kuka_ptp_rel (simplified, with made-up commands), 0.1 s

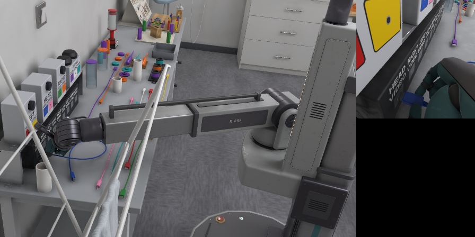R joints -39 89 272 -43 -81 130, 774 403 32, 49 19 -85, 24 -97 -7, 0, tips 15 35 104, 19 60 104, 7 32 70, -8 29 63, -17 31 56. Torso joints 494. Base. Camera 61 1417 874, 22 -85 -48, -95 -30 10

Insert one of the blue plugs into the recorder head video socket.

PTP_REL {A1 0.12, A2 0.01, A3 -1.1, A4 0.52, A5 0.77, A6 0.53}
SET_thumb({thumb_x -0.3, thumb_y 1.1, thumb_z -1.0})
SET_index({index_x 0.0, index_y -0.1, index_z -1.0})
SET_little({little_x 0.0, little_y 0.0, little_z -1.0})
